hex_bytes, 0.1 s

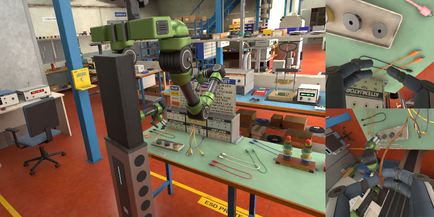R 145 400 1498, -70 71 6, 49 54 -68, 3, tips 0 -9 126, 12 11 130, -12 12 131. L -84 728 1627, 11 96 25, -91 0 41, 26, tips 0 22 129, 12 -21 131, -12 -21 131. Base. Camera 838, -3 33 94, 100 9 0

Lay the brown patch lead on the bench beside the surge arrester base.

7BD7C577F8207D07A6FFF8007F481280080780D80081380D800800800800800800CAA800800800800800800800800800800800800
